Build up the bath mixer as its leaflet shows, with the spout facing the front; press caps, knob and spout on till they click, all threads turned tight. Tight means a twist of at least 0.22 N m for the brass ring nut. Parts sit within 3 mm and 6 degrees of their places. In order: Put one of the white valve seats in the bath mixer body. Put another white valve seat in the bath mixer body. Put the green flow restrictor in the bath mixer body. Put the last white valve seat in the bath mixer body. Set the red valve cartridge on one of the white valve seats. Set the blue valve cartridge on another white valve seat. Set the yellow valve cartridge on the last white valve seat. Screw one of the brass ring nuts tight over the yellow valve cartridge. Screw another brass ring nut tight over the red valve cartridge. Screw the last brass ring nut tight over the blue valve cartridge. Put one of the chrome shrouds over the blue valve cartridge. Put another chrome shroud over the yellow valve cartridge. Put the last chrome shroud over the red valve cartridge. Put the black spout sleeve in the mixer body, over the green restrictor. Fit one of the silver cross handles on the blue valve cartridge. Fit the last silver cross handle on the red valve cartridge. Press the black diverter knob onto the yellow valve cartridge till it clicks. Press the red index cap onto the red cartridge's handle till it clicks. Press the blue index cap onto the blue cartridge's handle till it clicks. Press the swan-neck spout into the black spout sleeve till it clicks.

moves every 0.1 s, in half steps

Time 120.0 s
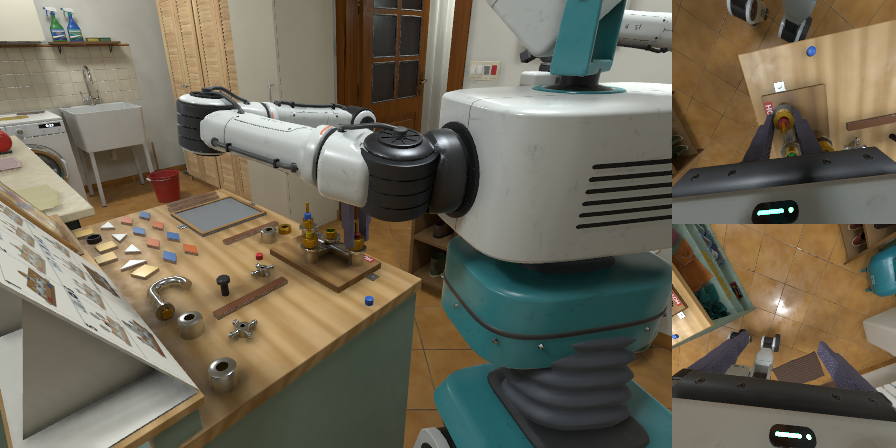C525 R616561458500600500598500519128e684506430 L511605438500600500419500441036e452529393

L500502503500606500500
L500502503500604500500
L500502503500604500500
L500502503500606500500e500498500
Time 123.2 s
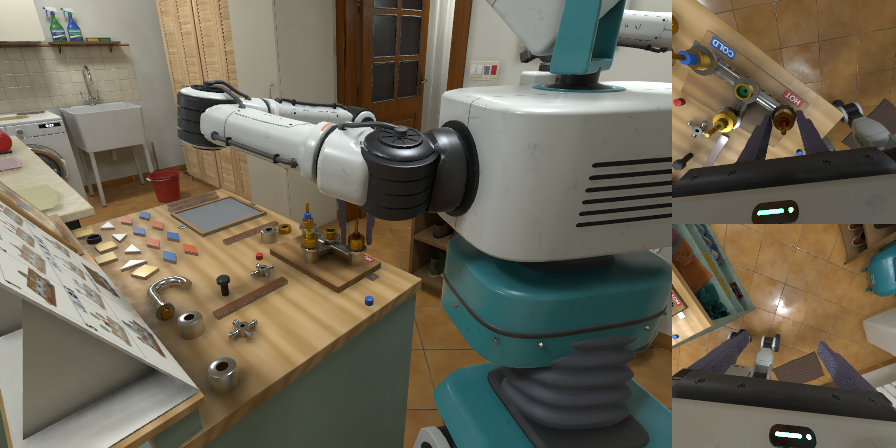C525 R616561458500600500598500519128e684505430 L511605438500600500600500498046e452526394

L500500500501392499500
L500500500501390499500e500496497
L500500500499390499500
L500500500499390499500
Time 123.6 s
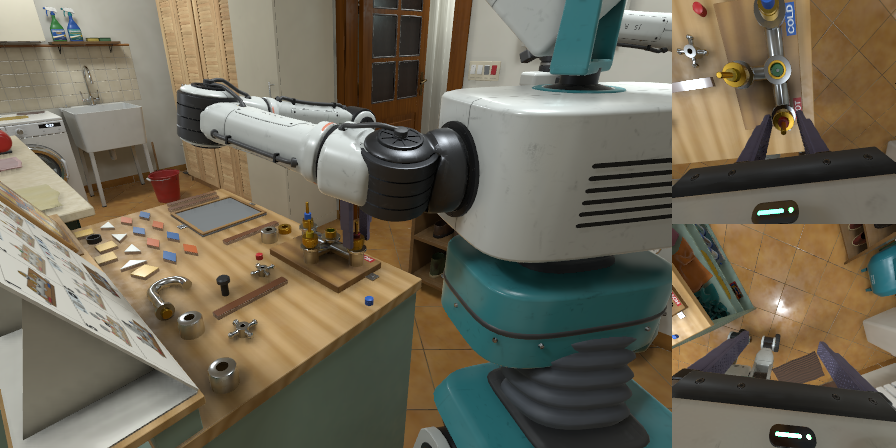C525 R616561458500600500598500519128e684506430 L511605438500600500562500579046e452526393

L500500500500390500500e500496500
L500500500500392500500
L500500500500392500500e501490499
L500500500500398500500
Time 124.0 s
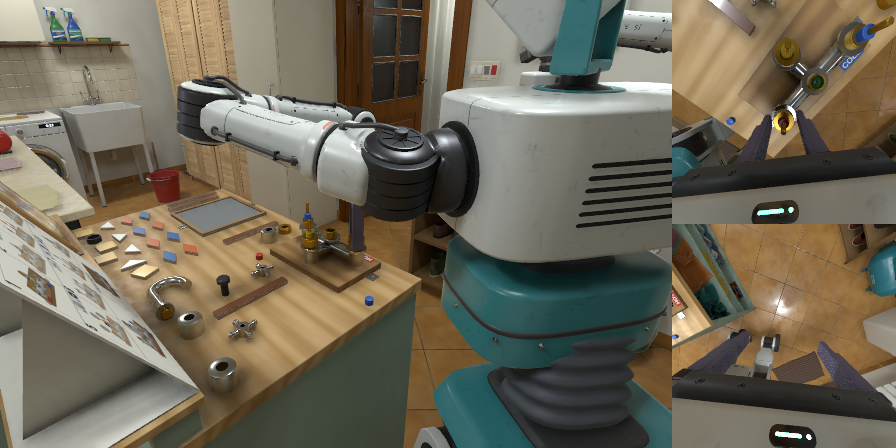C525 R616561458500600500598500519128e684506430 L511606438500600500484500599046e453525394

L500498500500436500500
hold
hold
L500500500500500500479
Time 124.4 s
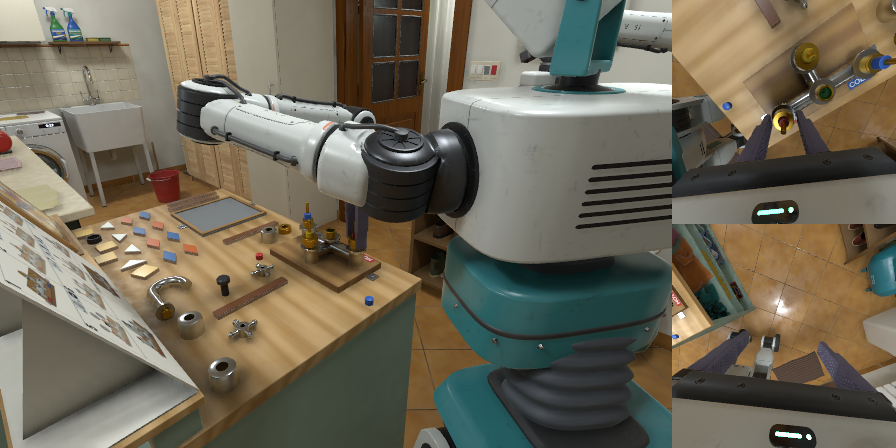C525 R616561458500600500598500519128e684506430 L511605438500600500466500594046e453524393

hold
hold
hold
hold
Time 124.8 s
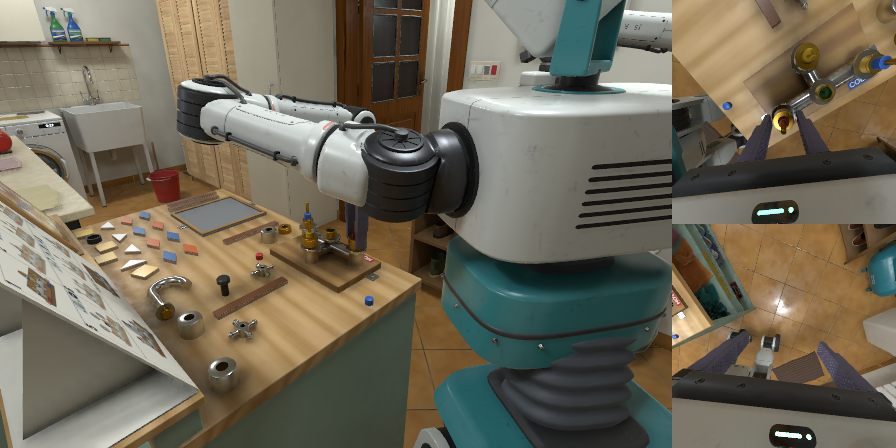C525 R616561458500600500598500519128e684506430 L511605438500600500466500594037e453524393

hold
hold
hold
hold
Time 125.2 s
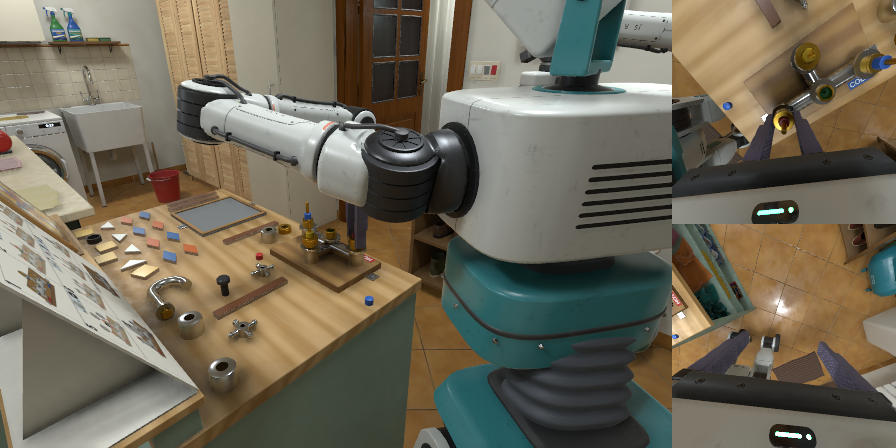C525 R616561458500600500598500519128e684506430 L511605438500600500466500594036e453524393

hold
L501500501500546500500
L501502501500592500500
L500502503501608499500e499502499
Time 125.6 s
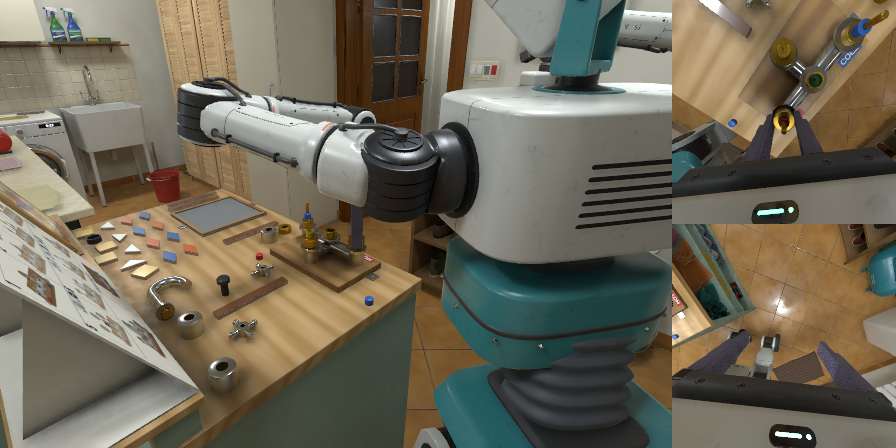C525 R616561458500600500598500519128e684506430 L511605438500600500509500600036e453525394

L499502501501610499500
L499502501500610500500
L500502503500610500500
L500502503500610500500e501498501
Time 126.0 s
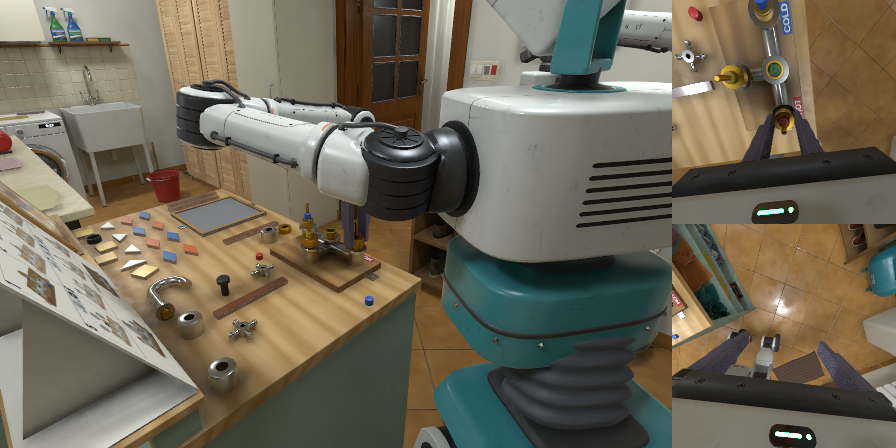C525 R616561458500600500598500519128e684506430 L511605438500600499580500560036e452526393

L500502503501610501500
L500502503501610501500
L500502503500610500500
L500502503500610500500e499504501
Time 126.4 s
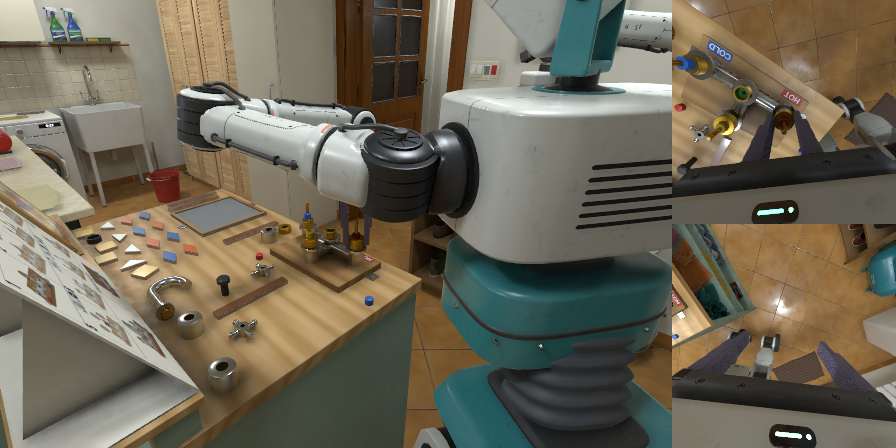C525 R616561458500600500598500519128e684506430 L511605438500600499598500482036e452527393

L500502503500610500500
L500502503500610500500
L501502501501610499500e500498497
L501502501501610499500
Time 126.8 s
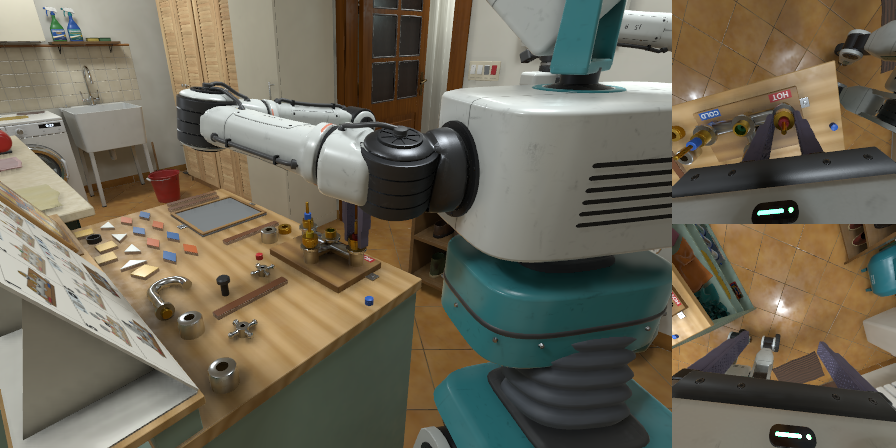C525 R616561458500600500598500519128e684506430 L511605438500600500553500415036e452527393

L501500501500610500500
L501500501500610500500
L501500501500610500500e497504500
L501500501501608499500
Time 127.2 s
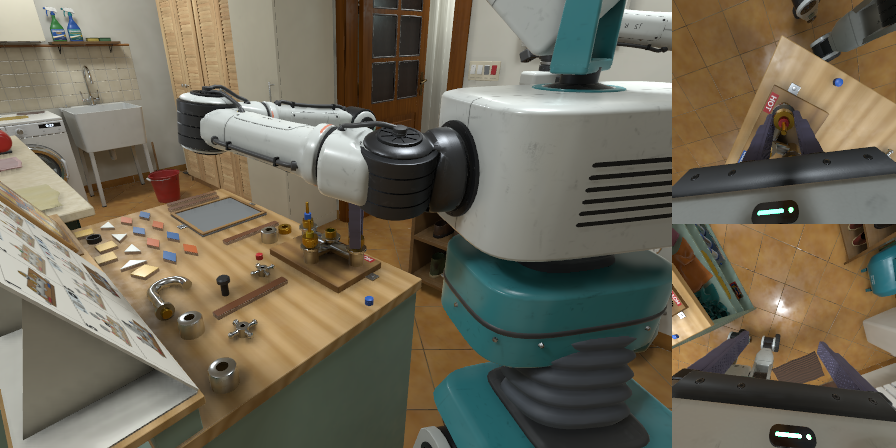C525 R616561458500600500598500519128e684505430 L511606438500600500473500404036e452528394

L501502501501608499500e500496497
L501500501500610500500
L501500501500610500500
L501500501500610500500
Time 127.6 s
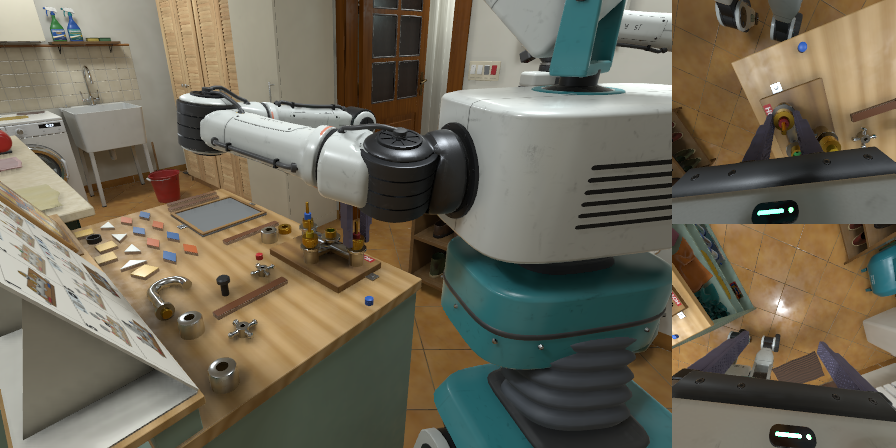C525 R616561458500600500598500519128e684506430 L511606438500600500411500454036e452528393

L501500501500610500500e497504500
L501500501500610500500
L501500501500610500500e500498500
L501500501500608500500
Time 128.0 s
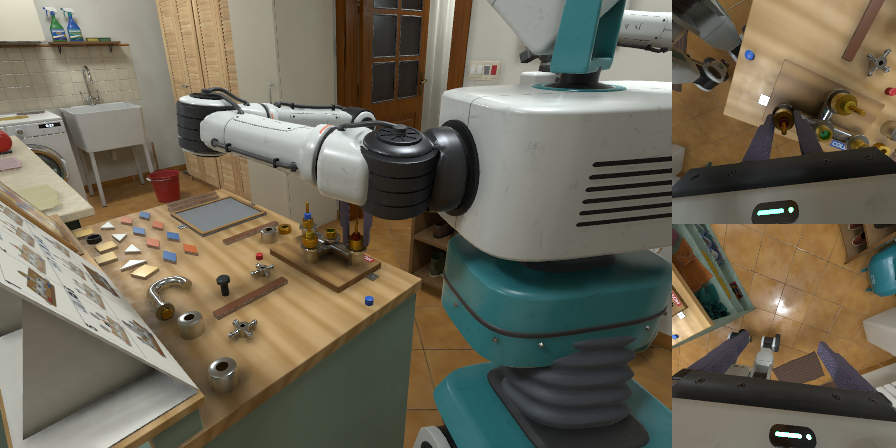C525 R616561458500600500598500519128e684505430 L511606438500600500403500525036e452529394

L501500501500602500510
L501500501500564500500
L501500501500522500500
hold
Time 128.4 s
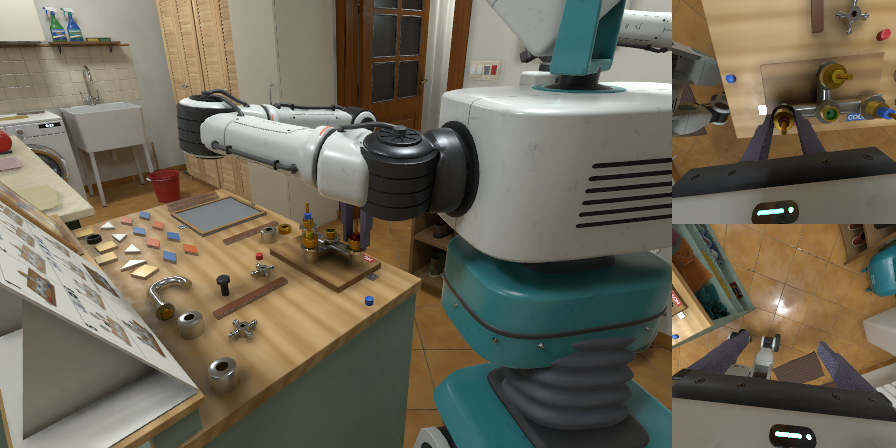C525 R616561458500600500598500519128e684506430 L511606438500600500426500567039e452530394

hold
hold
L499500499500492500500
L499500499500454500500e500490497
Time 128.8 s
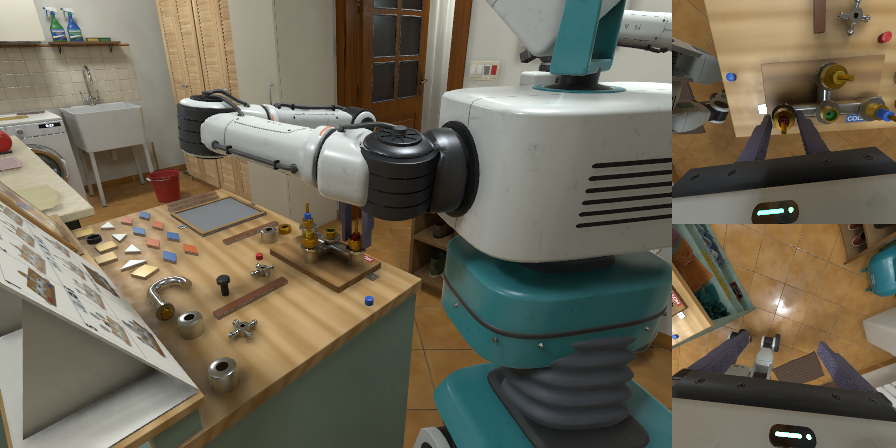C525 R616561458500600500598500519128e684506430 L511606438500600500425500566046e452530394

L500500500500414500500
L500500500500394500500
L500500500500390500500
L500500500500390500500e499494499
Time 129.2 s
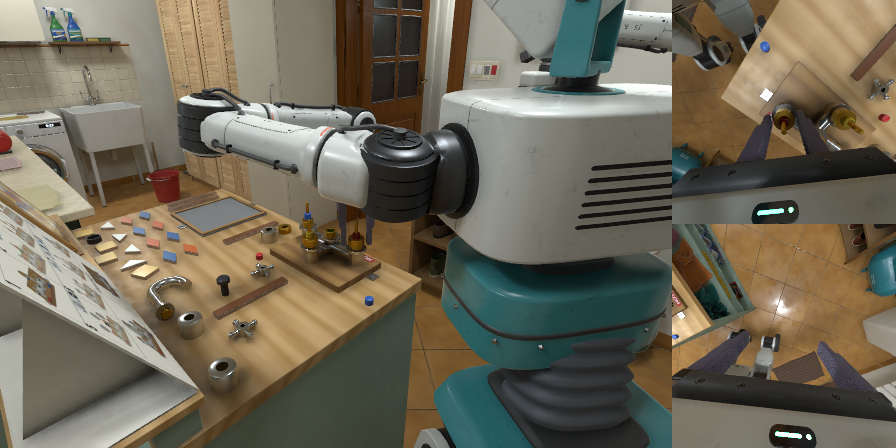C525 R616561458500600500598500519128e684506430 L511606438500600500401500488046e452529394

L500500500500392500500
L500500500500392500500
L500502500500390500500
L500500500500390500500e500496500
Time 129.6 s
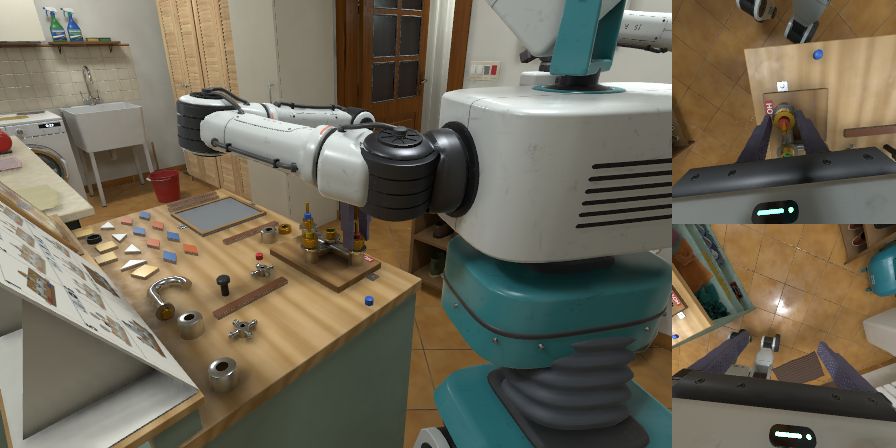C525 R616561458500600500598500519128e684506430 L511606438500600500441500419046e452529393

L500500500500392500500
L500500500500392500500
L500500500500390500500e501496501
L500500500500390500500
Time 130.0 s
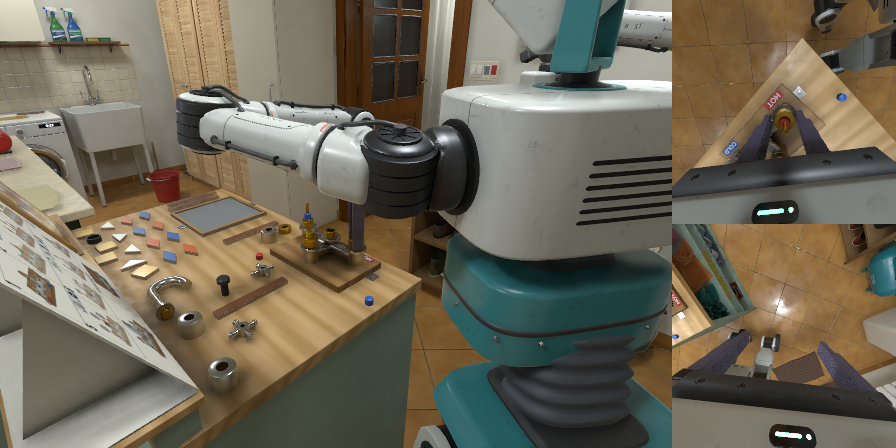C525 R616561458500600500598500519128e684505430 L511606439500600500520500402046e452528393

L500500500500392500500e503490500
L500500500500392500500
L500498500500390500500
L500500500500390500500
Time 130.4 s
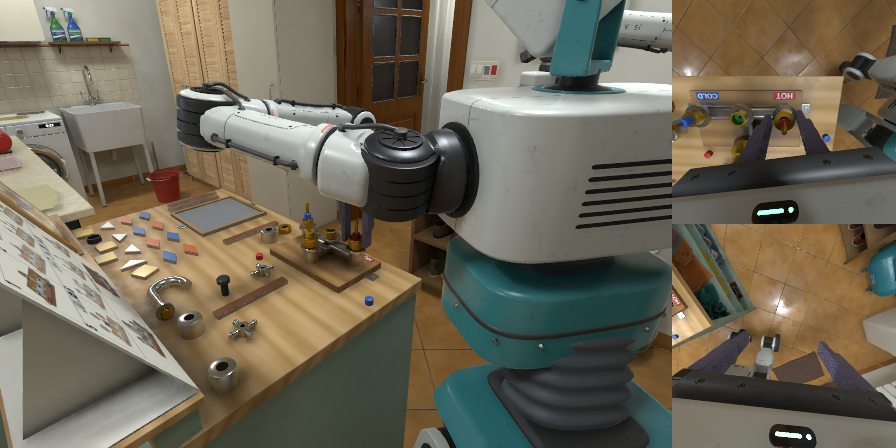C525 R616561458500600500598500519128e684506430 L511606438500600500586500448046e452527393

L500502500499390499500e501496501
L500500500499390499500
L500500500500392500500
L500500500500392500500e501496501
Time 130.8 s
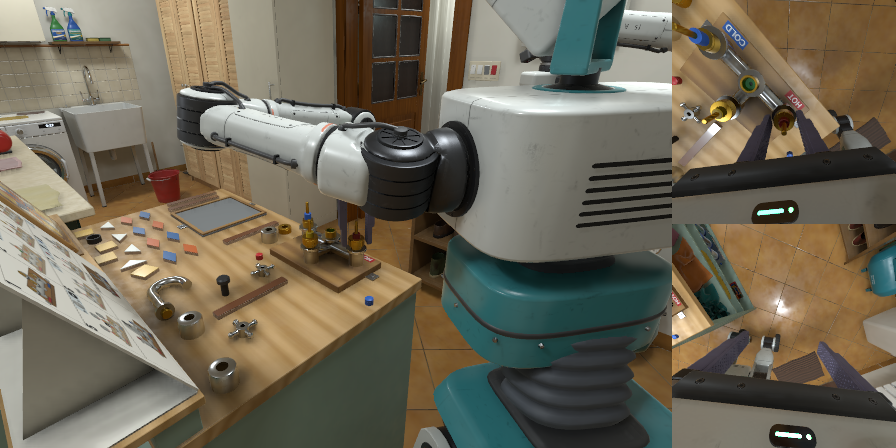C525 R616561458500600500598500519128e684506430 L511606438500600500596500528046e452527393

L500500500500390500500
L500500500500390500500
L500500500500392500500e500498500
L500500500500392500500
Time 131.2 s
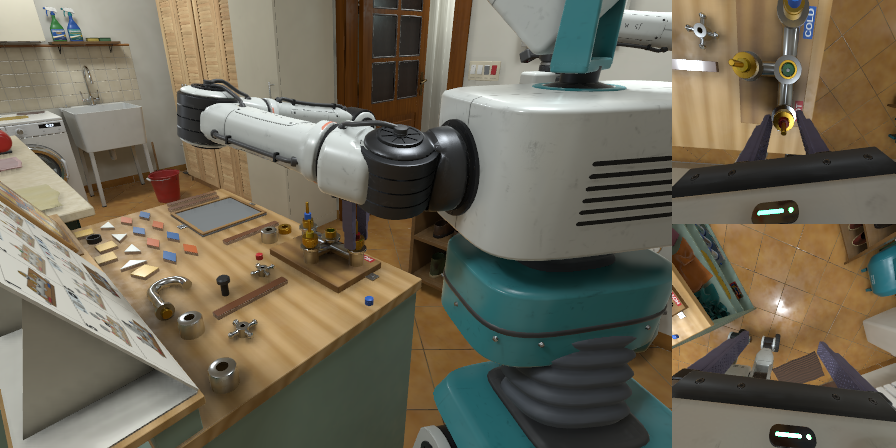C525 R616561458500600500598500519128e684505430 L511606438500600500545500590046e452526394

L500500500500390500500e501490499
L500500500500390500500
L500498500500398500500
L500500500500436500500
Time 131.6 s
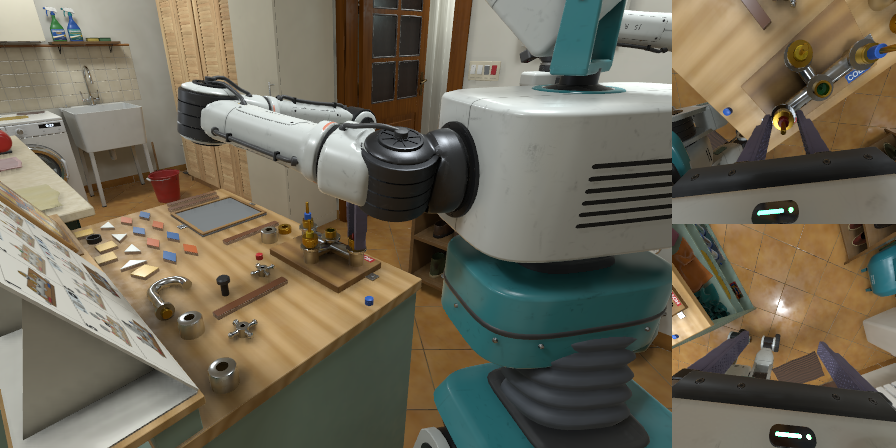C525 R616561458500600500598500519128e684506430 L511606438500600500470500595046e453525394

hold
hold
L501500499501500499479
hold
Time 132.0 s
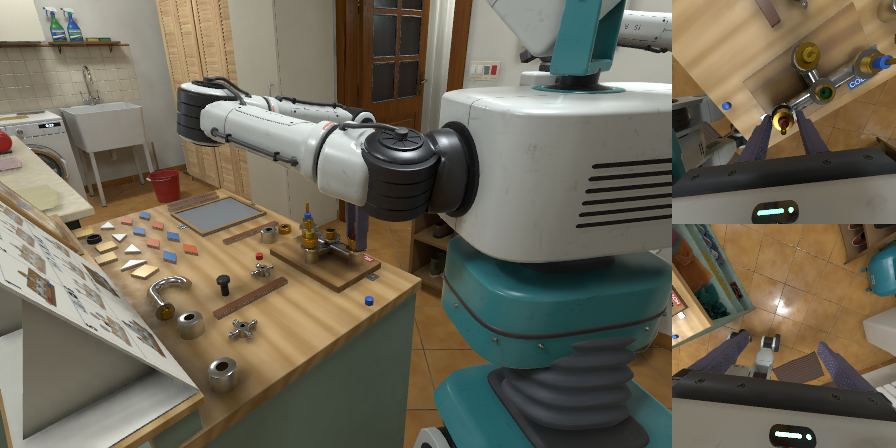C525 R616561458500600500598500519128e684506430 L511606438500600500466500594046e452525393

L500500500
hold
hold
hold
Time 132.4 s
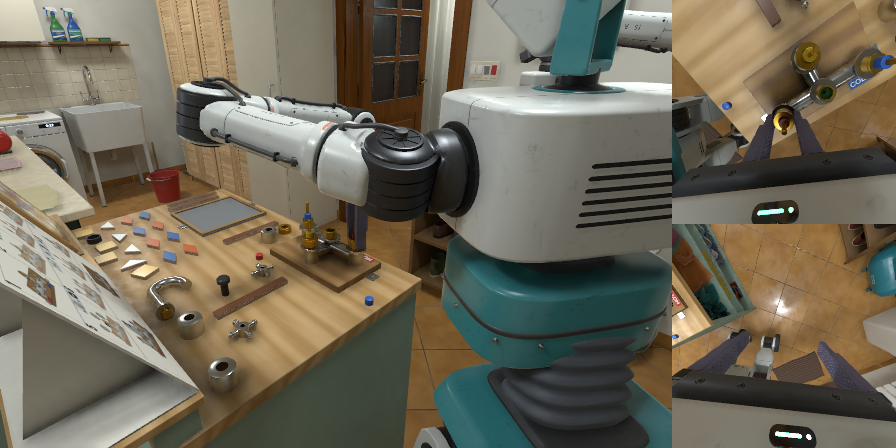C525 R616561458500600500598500519128e684506430 L511606438500600500466500594036e452525393

hold
hold
hold
hold
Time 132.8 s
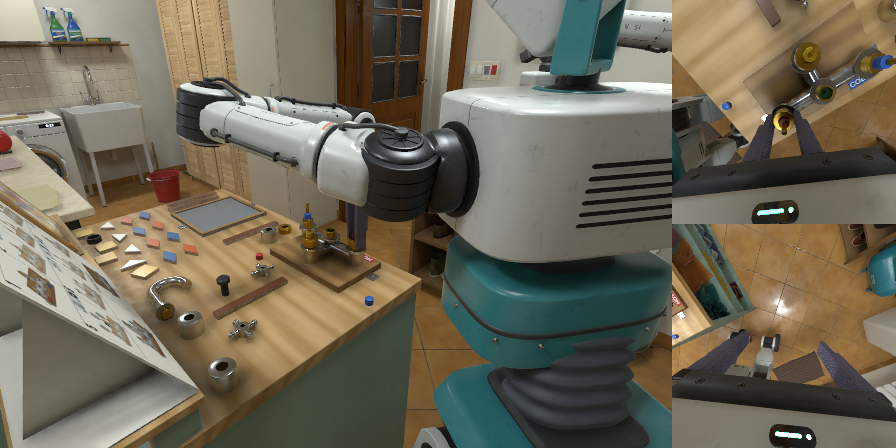C525 R616561458500600500598500519128e684506430 L511606438500600500466500594036e452525393

L499500501500546500500
L499500501500592500500e501498501
L499500501500608500500
L499500501500610500500
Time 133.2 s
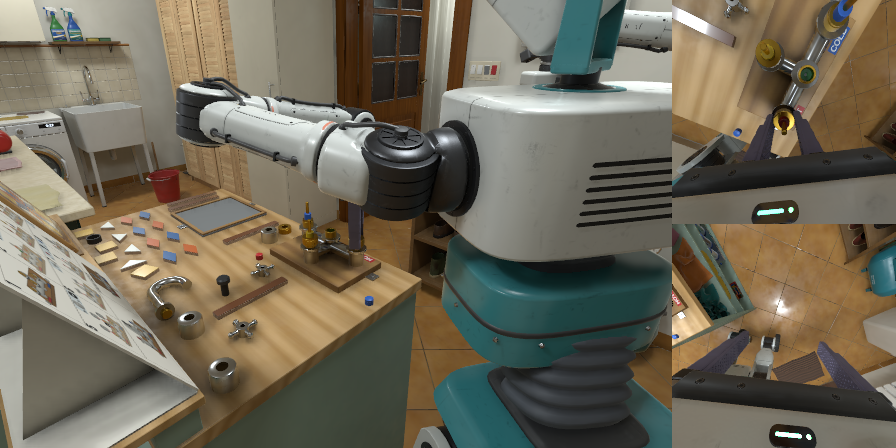C525 R616561458500600500598500519128e684505430 L511606438501600500530500596036e452525393

L499500501500610500500
L499500501501610501500e501500501
L500500503501610501500
L500500503501610501500
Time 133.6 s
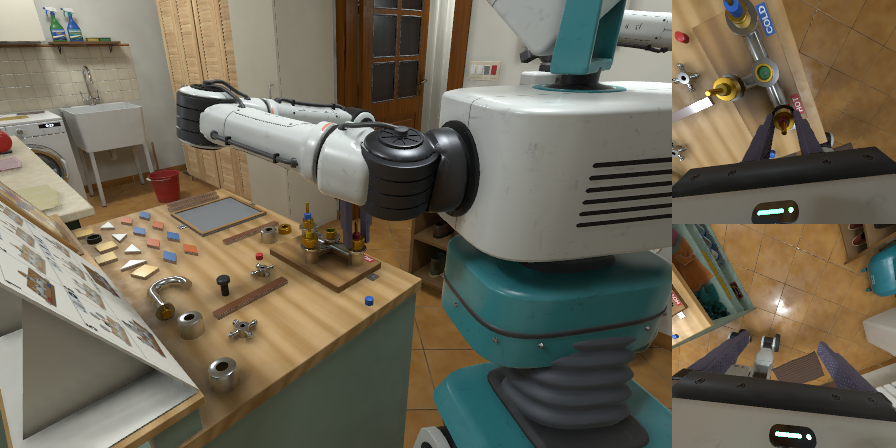C525 R616561458500600500598500519128e684506430 L511606438500600500590500543036e452526393

L500500503500610500500e501500501
L500500503500610500500
L500500503501610501500
L500500503501610501500
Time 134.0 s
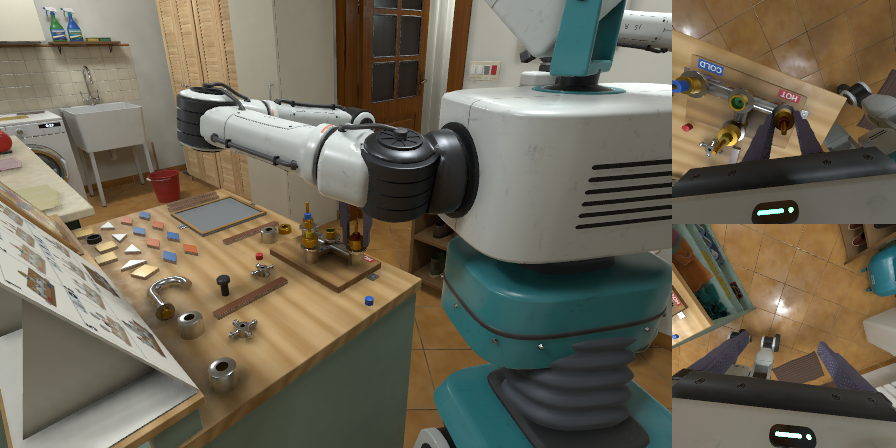C525 R616561458500600500598500519128e684506430 L511606438500600499596500472036e452527393

L500500503500610500500e499502501
L500500503500610500500
L500500503501610499500e501496499
L501500501501608499500
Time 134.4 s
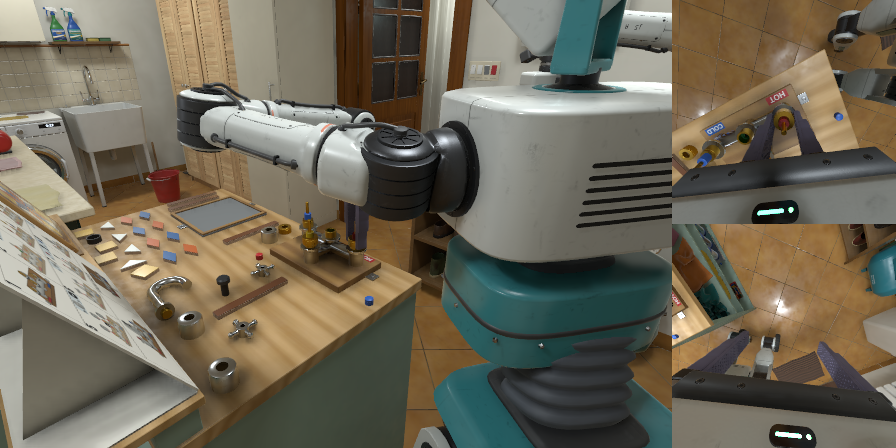C525 R616561458500600500598500519128e684506430 L511606438500600500534500406036e452527393

L501500501500608500500
L501500501500610500500
L501500501501610499500e500500500
L501500501501610499500
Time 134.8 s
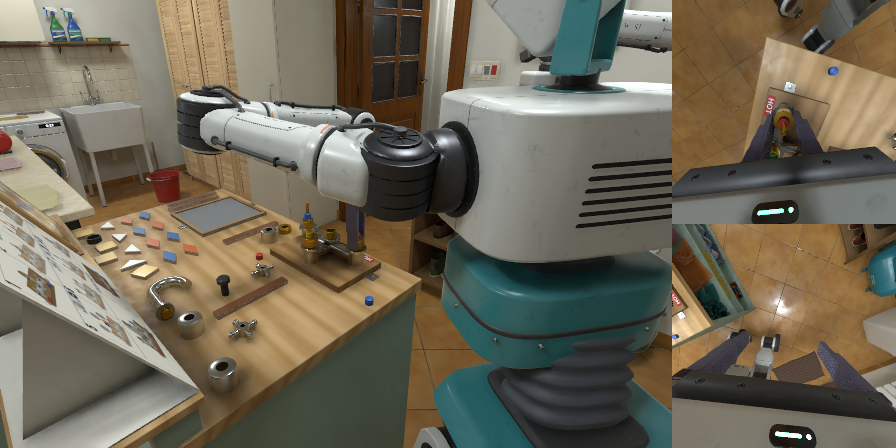C525 R616561458500600500598500519128e684506430 L511606438500600500454500411036e452528393

L501500501500610500500
L501500501500610500500
L501500501500610500500e499498499
L501500501500610500500
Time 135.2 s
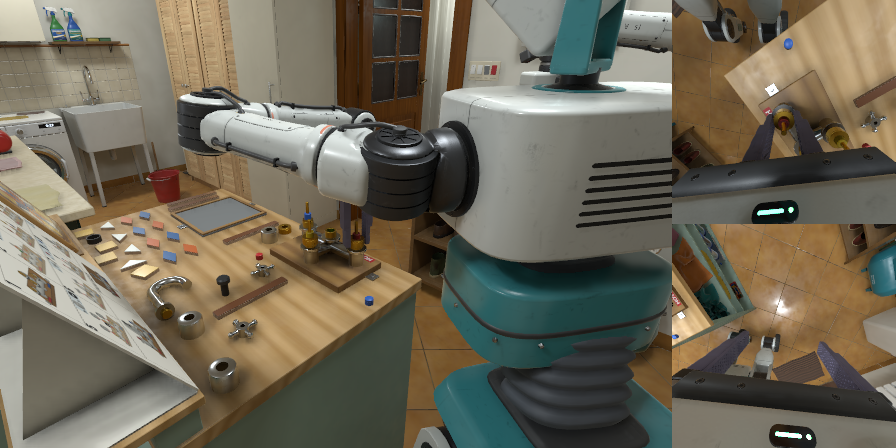C525 R616561458500600500598500519128e684506430 L511606438500600500403500474036e452529394

L501500501500610500500
L500500500500610500500
L500500500500608500500e499500499
L500500500500602500510
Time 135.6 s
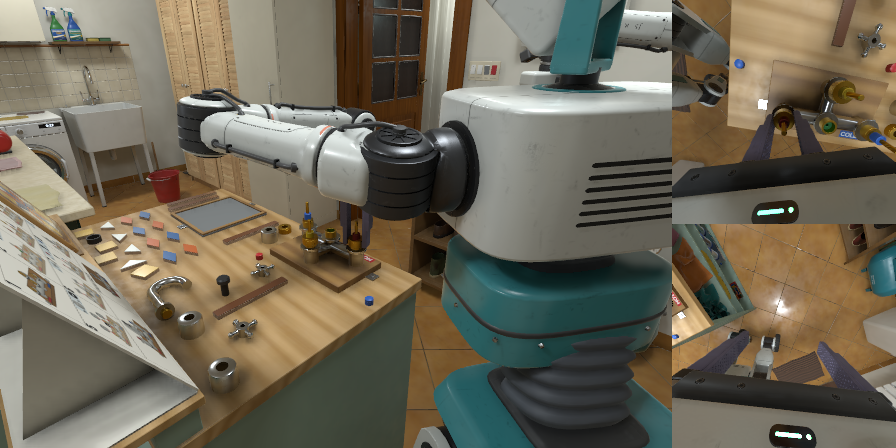C525 R616561458500600500598500519128e684506430 L511606438500600500415500553036e452529394

L500500500500564500500
L500500500500522500500
hold
L500500500500492500500
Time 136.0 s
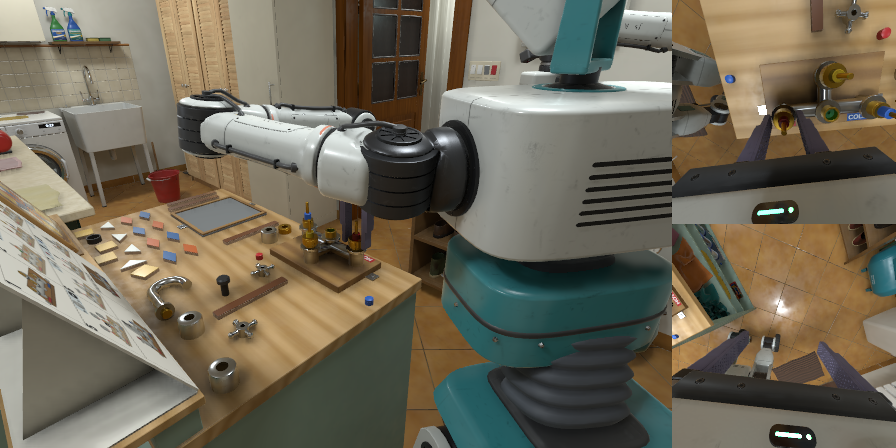C525 R616561458500600500598500519128e684505430 L511606438500600500427500568046e452530394

L500500500500454500500
L500500500500412500500e500496500
L500500500500394500500
L500500500500392500500e500496500
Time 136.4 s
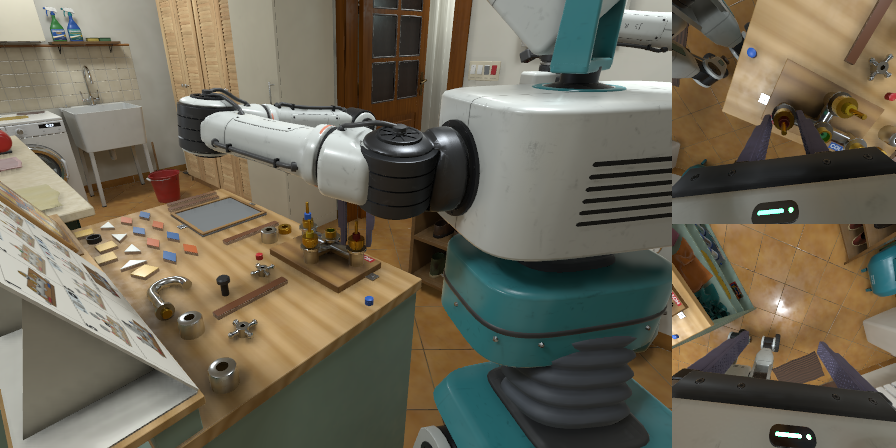C525 R616561458500600500598500519128e684505430 L511606438500600500402500520046e452529394

L500500500500390500500
L500500500501390499500e500494497
L500500500500390500500
L500500500500392500500
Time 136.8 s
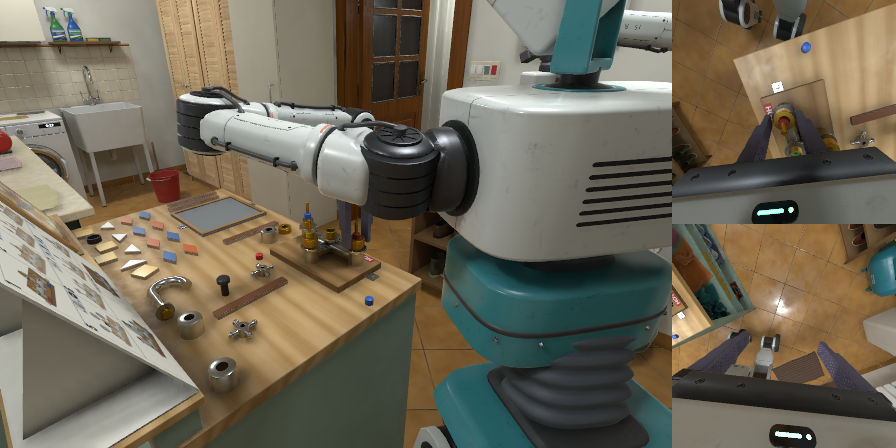C525 R616561458500600500598500519128e684506430 L511606438500600500426500433046e452529393

L500500500500392500500e500498500
L500500500500390500500
L500500500500390500500
L500500500500392500500e501496501
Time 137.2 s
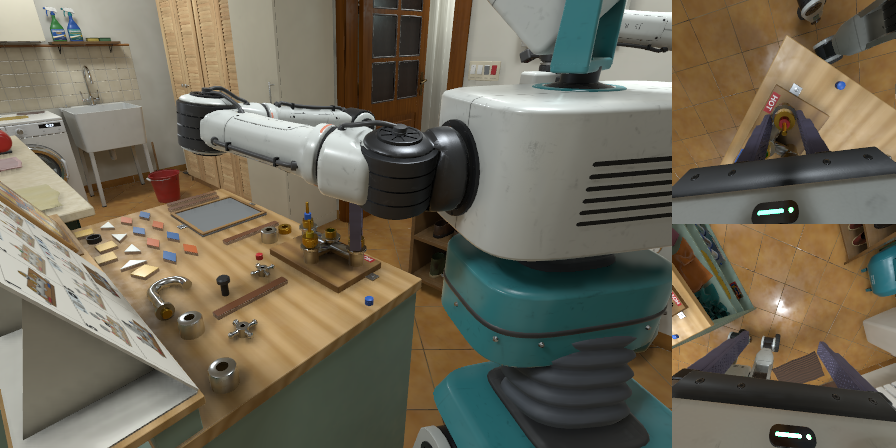C525 R616561458500600500598500519128e684505430 L511606438500600500489500401046e452529393

L500500500500392500500
L500500500500390500500e501494501
L500500500500390500500
L500500500500390500500
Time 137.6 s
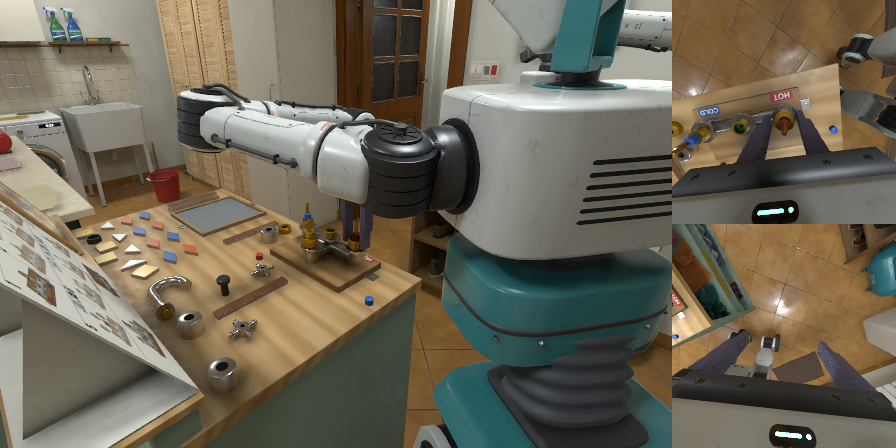C525 R616561458500600500598500519128e684505430 L511606438500600500573500432046e452528394

L500500500499392499500e501492499
L500500500499392499500
L500498500500390500500
L500500500500390500500
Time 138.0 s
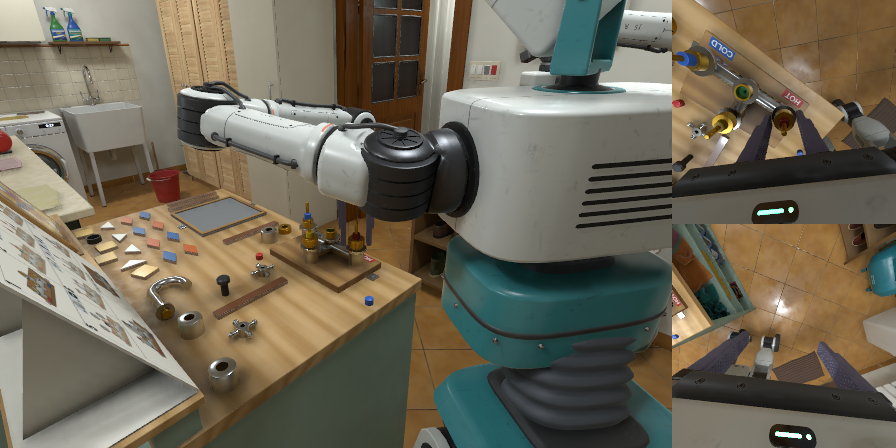C525 R616561458500600500598500519128e684506430 L511606438500600500600500497046e452527394

L500500500500390500500e500496500
L500500500500390500500
L500500500500392500500
L500500500500392500500e500496500
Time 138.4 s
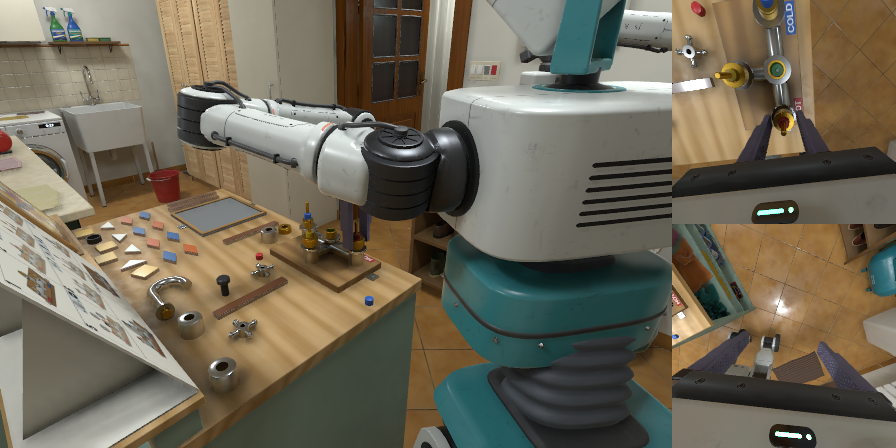C525 R616561458500600500598500519128e684506430 L511606438500600500562500578046e452527394

L500500500500390500500
L500500500500390500500
L500502500500392500500e501492499
L500500500500398500500
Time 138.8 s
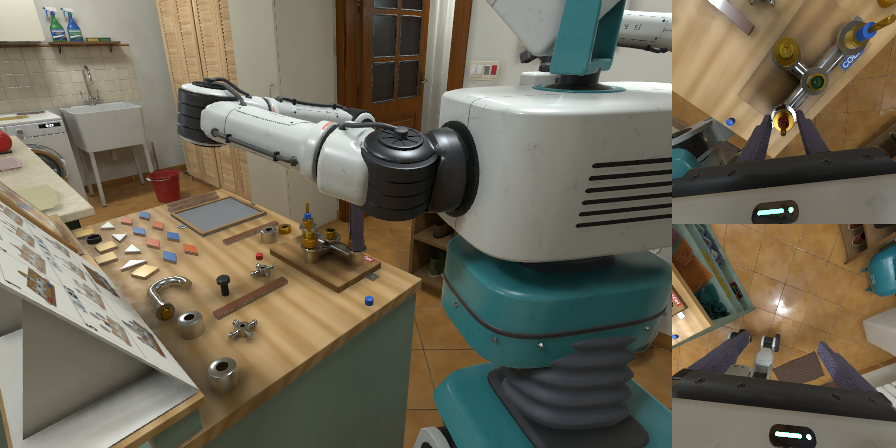C525 R616561458500600500598500519128e684506430 L511606438500600500485500599046e453525394

L500498500500436500500
hold
hold
L500502500500500500479
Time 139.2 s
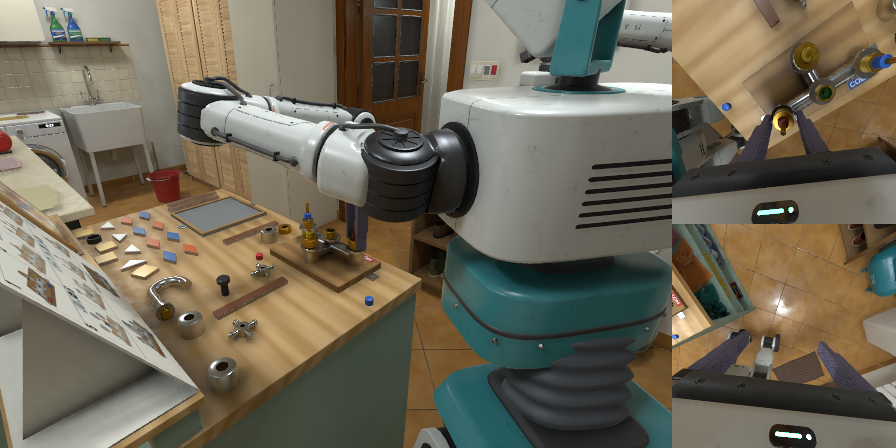C525 R616561458500600500598500519128e684506430 L511606438500600500467500594046e453525394

hold
L501500499
hold
hold
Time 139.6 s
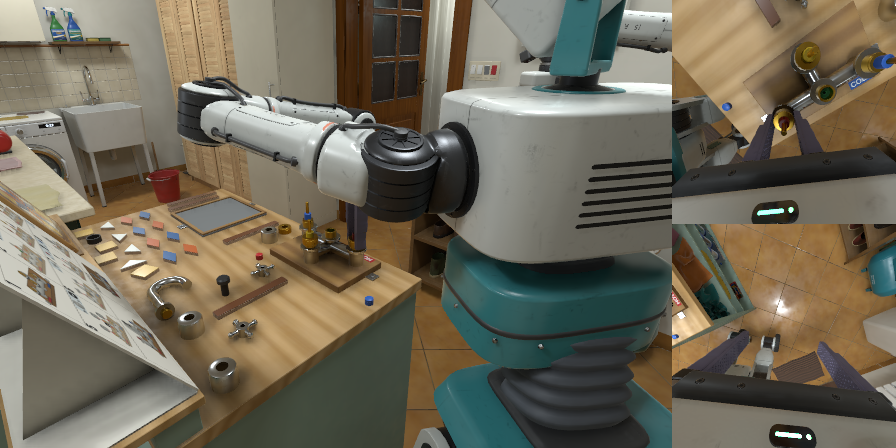C525 R616561458500600500598500519128e684506430 L511606438500600499467501594036e453525394

hold
L500500503501546499500
L500500503501592499500
L500500503500606500500e499502501
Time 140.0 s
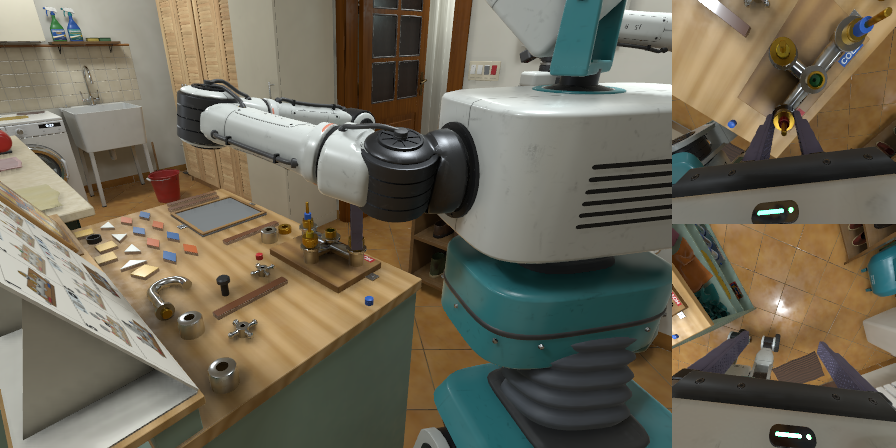C525 R616561458500600500598500519128e684506430 L511606438500600499510501600036e452526393

L500500503501608501500
L500500503500608500500
L500500503500608500500e499500499
L500500503501608499500
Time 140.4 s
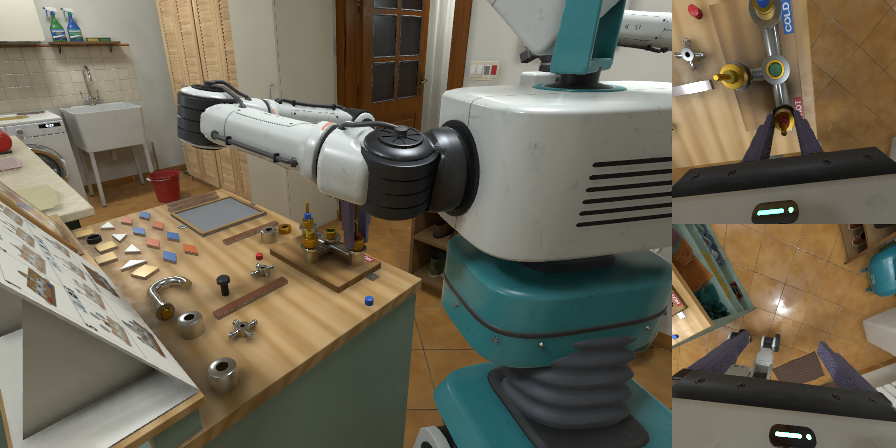C525 R616561458500600500598500519128e684505430 L511606438500600499579500561036e452526394

L500500503501608499500
L500500503501608499500e499502499
L500500503503608500500
L500500503501608499500
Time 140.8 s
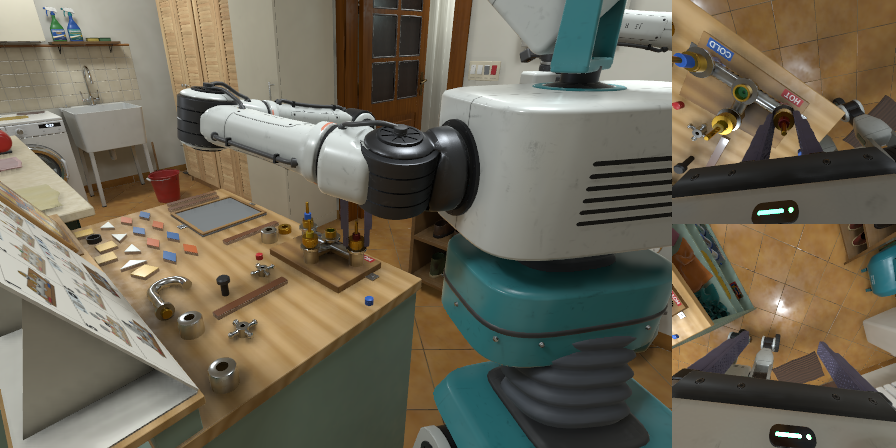C525 R616561458500600500598500519128e684505430 L511606438500600500600500495036e452527394

L500500503500608500500e500500500
L501500501500608500500
L500500500500602500500
L500500500500566500500
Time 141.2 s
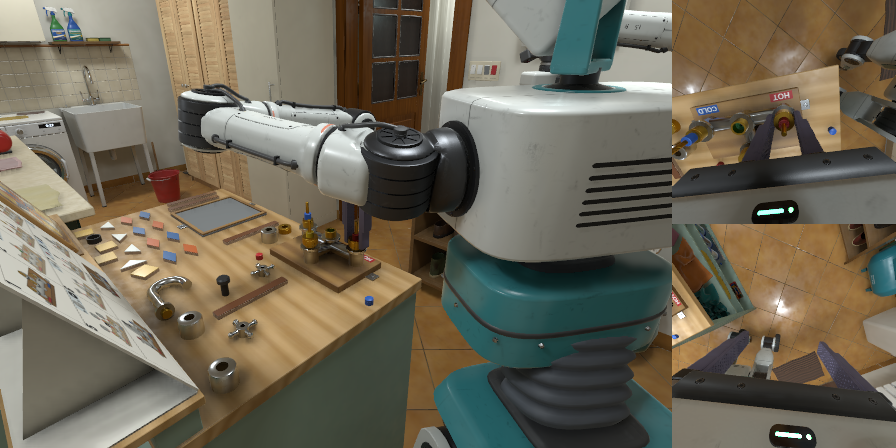C525 R616561458500600500598500519128e684506430 L511606438500600500563500422036e452528394

hold
hold
hold
L499500501500504500510
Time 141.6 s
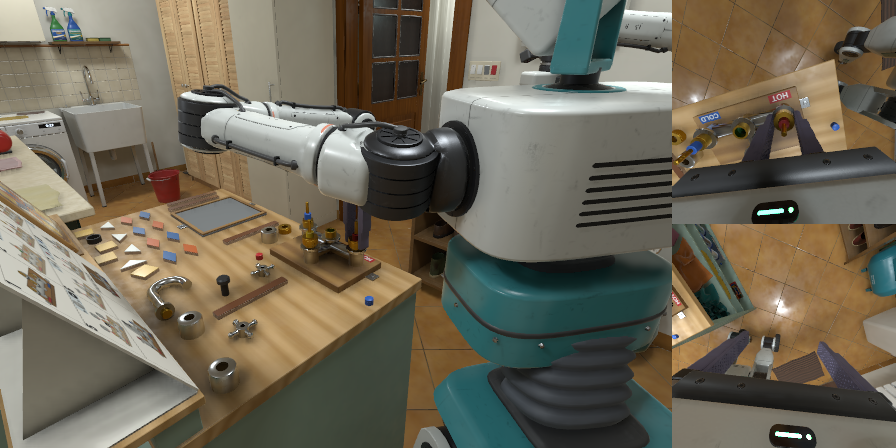C525 R616561458500600500598500519128e684506430 L511606438500600500559500420036e452528394

hold
hold
hold
hold
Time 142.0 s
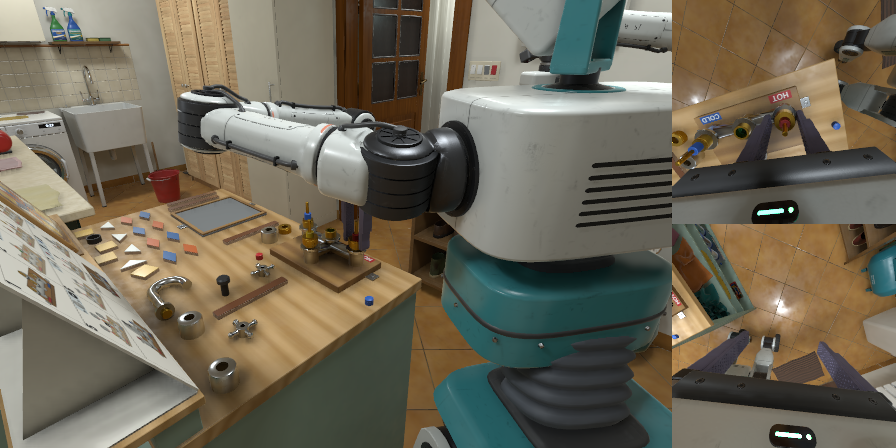C525 R616561458500600500598500519128e684506430 L511606439500600500558500419046e452528394

hold
L501500499500458500500e499496499
L501500499500416500500
L500500500500402500500e499496499
